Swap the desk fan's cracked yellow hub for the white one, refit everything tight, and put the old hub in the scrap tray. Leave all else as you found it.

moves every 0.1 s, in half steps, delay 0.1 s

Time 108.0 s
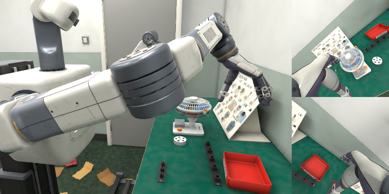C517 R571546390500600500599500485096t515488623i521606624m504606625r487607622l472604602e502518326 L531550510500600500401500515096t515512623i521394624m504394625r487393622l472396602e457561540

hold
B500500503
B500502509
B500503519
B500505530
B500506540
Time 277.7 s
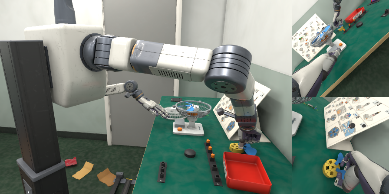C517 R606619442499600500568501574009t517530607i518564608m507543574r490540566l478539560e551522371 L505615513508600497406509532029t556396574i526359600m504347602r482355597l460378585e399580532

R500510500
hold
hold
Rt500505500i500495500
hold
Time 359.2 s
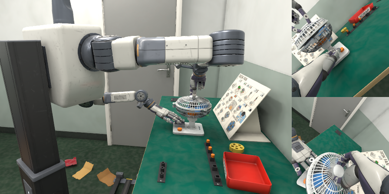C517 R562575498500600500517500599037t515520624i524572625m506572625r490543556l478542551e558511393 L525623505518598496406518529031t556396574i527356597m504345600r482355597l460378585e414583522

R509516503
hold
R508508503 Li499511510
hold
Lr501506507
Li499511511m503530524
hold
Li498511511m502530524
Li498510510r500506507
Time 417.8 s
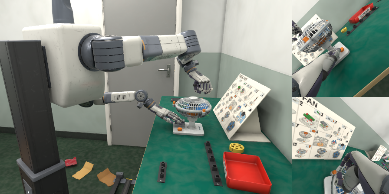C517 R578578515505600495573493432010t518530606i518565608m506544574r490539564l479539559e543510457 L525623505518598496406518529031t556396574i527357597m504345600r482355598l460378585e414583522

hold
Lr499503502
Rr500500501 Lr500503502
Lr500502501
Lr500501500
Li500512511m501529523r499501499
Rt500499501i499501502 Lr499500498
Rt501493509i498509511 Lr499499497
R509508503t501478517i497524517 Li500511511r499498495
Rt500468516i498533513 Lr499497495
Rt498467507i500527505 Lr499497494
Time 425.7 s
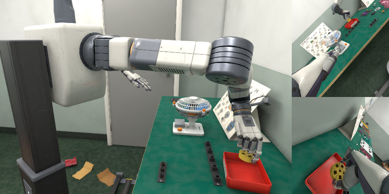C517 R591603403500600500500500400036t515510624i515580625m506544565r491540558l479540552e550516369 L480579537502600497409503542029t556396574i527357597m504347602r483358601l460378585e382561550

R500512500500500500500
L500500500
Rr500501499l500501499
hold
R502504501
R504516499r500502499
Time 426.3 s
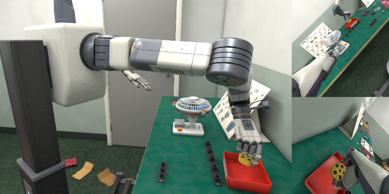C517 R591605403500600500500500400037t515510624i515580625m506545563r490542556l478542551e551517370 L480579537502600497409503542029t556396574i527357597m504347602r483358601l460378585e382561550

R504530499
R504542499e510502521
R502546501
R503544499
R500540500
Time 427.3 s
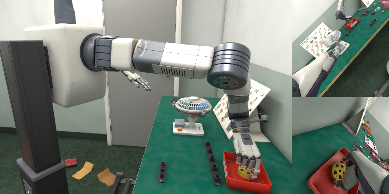C517 R592619403500600500500500400037t515510624i515580625m506545563r490543556l478542550e553520377 L480579537502600497409503542029t556396574i527357597m504347602r483358601l460378585e383561550

Rt501514499i501487498
R500498500t500505500i500495500
Rt500499500i500501500
R500494500t500497500i500503500
R500472500t500495500i500505500
R500444500t500495500i500507500m500499505r500498504l500499504
R500414500t500498500i500505500m500498507l500499503
R500398500t500501500i500502500m500498508r500498507l501498506
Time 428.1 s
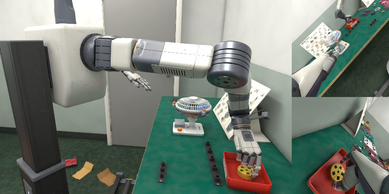C517 R592614403500600500500500400045t515505624i515586626m506544564r490543556l478541551e552519374 L480579537502600497409503542029t556396574i527357597m504347602r483358601l460378585e383561550

R500396500m500500506r500499504l500500503
R500406500m500501504r500500504l500500503
R500428500r500500502l500500502
R500448500r500500502
R500472500m500500501r500500502
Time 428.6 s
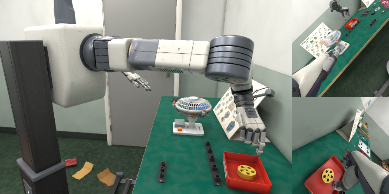C517 R592591403500600500500500400044t515506624i515588626m506544573r490541564l478540558e548515365 L480579537502600497409503542029t556396574i527357597m504347602r483358601l460378585e383561550

Rl500500501
Rr500499501
hold
Rl501499501
hold
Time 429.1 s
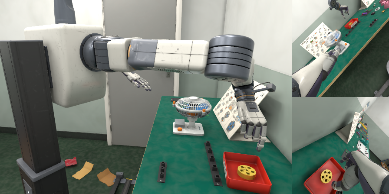C517 R592588403500600500500500400044t515506624i515588626m506544574r490540566l478540559e548515365 L480579537502600497409503542029t556396574i527357597m504347602r483358601l460378585e383561550

hold
hold
hold
hold
hold
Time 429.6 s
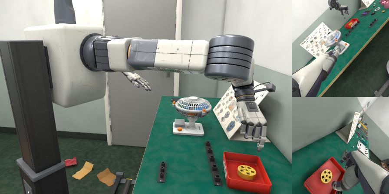C517 R592588403500600500500500400044t515506624i515588626m506544574r490540566l479539560e548515365 L480579537502600497409503542029t556396574i527357597m504347602r483358601l460378585e383561550

done
